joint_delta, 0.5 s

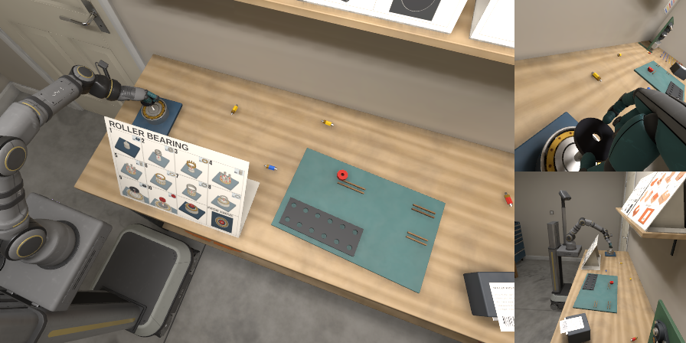R joints 11 30 20 91 -61 57 121, 586 -70 980, 27 0 -96, 21 -98 6, 28, tips 14 12 91, 13 66 91, 5 38 52. Torso joints 544. Base. Camera 171 -681 1871, 32 18 -93, 37 -93 -5

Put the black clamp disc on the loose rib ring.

R459526454562390443658485t500505499i501495499m500500500 B500500500
